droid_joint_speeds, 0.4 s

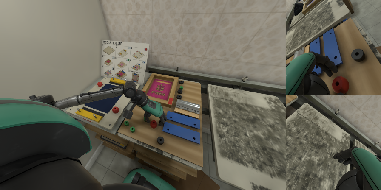R joints 13 42 15 126 43 -94 14, 447 -328 956, 1 -2 -100, 100 -1 1, 96, tips 15 -12 123, 21 106 124, 4 106 125, -13 107 122, -28 104 102. L joints 29 66 -38 129 78 -61 -25, 353 161 842, -1 0 -100, -31 95 0, 44, tips 15 -17 124, 24 -77 125, 6 -76 125, -10 -40 66, -21 -39 60. Torso joints 230. Base. Head 30 38. Camera 120 71 1286, 60 38 -71, 49 -87 -5

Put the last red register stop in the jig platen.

[0.00, 0.00, 0.00, 0.00, 0.00, 0.00, 0.00, 0.00, 0.000, 0.000, 0.000, 0.000, 0.000, 0.000, 0.000, 0.000, 0.000, 0.000, 0.000, 0.000, 0.000, 0.000, 0.000, -0.05, -0.02, -0.04, -0.04, -0.05, 0.06, -0.05, 0.54, 0.000, 0.000, 0.000, 0.000, 0.000, 0.000, 0.000, 0.000, 0.000, 0.000, 0.000, 0.000, 0.000, 0.000, 0.000, 0.000, 0.000, 0.000, 0.000, 0.00, 0.00]
